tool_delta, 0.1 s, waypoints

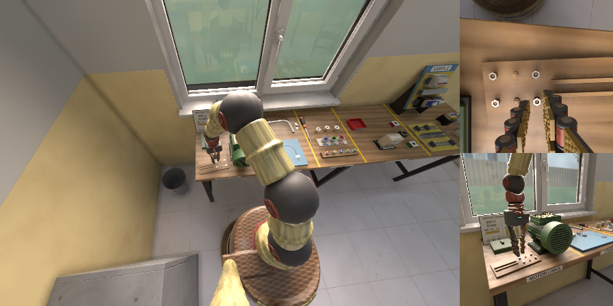R -91 893 487, 0 100 -1, -97 0 -24, 17. Camera 950, 0 86 52, 100 0 0

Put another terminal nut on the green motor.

R500500514500500500500
